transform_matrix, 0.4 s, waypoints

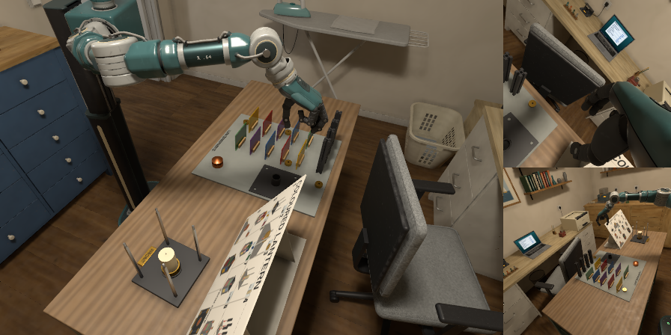R 702 -376 320, -2 -2 -100, 100 -2 -2, 51, tips 15 14 124, 24 80 125, 6 80 126, -10 40 66, -22 39 60. Base. Camera 638 -1004 769, -7 71 -70, 99 12 2
matrix: 0.022 1.000 -0.017 0.702 0.999 -0.022 -0.023 -0.376 -0.023 -0.016 -1.000 0.320; gripper: 0.051; thumb: 0.015 0.014 0.124; index: 0.024 0.080 0.125; middle: 0.006 0.080 0.126; ring: -0.010 0.040 0.066; little: -0.022 0.039 0.060
base: 0.000 0.000 0.000

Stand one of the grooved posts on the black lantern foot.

matrix: 0.019 0.999 -0.026 0.711 0.999 -0.020 -0.030 -0.369 -0.031 -0.025 -0.999 0.316; little: -0.021 0.039 0.060
base: 0.065 0.027 0.190
